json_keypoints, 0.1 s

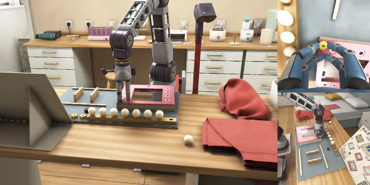R 746 -145 867, 0 0 -100, -98 -19 0, 18, tips 19 -18 147, 18 17 147, -18 7 143, -18 -7 143. Base. Camera 1786 86 1314, -92 -15 -37, -15 99 -2
{"arm": {"points": [746.7, -144.6, 987.2, 765.0, -141.4, 867.1, 727.4, -148.6, 867.3], "thumb": [18.6, -17.6, 147.1], "index": [18.4, 16.7, 146.7], "middle": [-18.4, 7.2, 143.0], "ring": [-18.4, -7.2, 142.7]}, "base": [0.0, 0.0, 0.000]}

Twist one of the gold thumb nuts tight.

{"arm": {"points": [751.7, -144.1, 987.2, 762.7, -145.1, 867.1, 739.6, -143.5, 867.3], "thumb": [18.6, -5.6, 143.1], "index": [18.4, 3.8, 141.9], "middle": [-18.4, 6.0, 142.8], "ring": [-18.4, -4.5, 141.9]}, "base": [0.0, -0.1, 0.000]}
